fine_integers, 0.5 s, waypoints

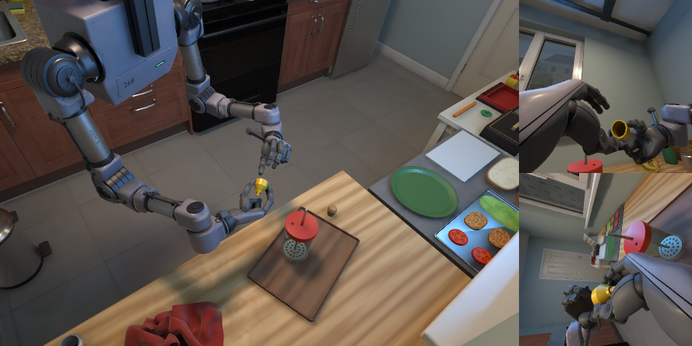R 481 -13 245, -25 93 26, 84 35 -42, 31, tips 15 24 124, 23 70 125, 5 70 125, -12 43 56, -28 40 51. L 464 49 261, 25 -93 -26, -48 11 -87, 54, tips 15 -12 124, 24 -81 125, 5 -82 125, -11 -40 67, -27 -38 59. Base. Camera 756 -592 998, -30 61 -74, 86 50 7
48052,-1271,24494,-10355,-8538,-7234,3125,1497,2363,12416,2257,7023,12519,500,6953,12540,-1176,4276,5599,-2780,4040,5082,46442,4872,26140,8412,-22542,18344,5435,1505,-1217,12444,2361,-8131,12526,500,-8172,12523,-1130,-4016,6650,-2710,-3784,5917,0,0,0

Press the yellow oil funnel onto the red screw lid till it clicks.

48060,-1274,24486,-10362,-8548,-7232,1623,1594,3371,12216,2253,6489,12414,500,6520,12418,-1157,4199,5559,-2741,3969,5154,47401,768,25123,8449,-22611,18237,5480,1513,-1116,12435,2354,-8152,12527,500,-8185,12522,-1130,-3999,6686,-2684,-3790,5909,-4,8,-1
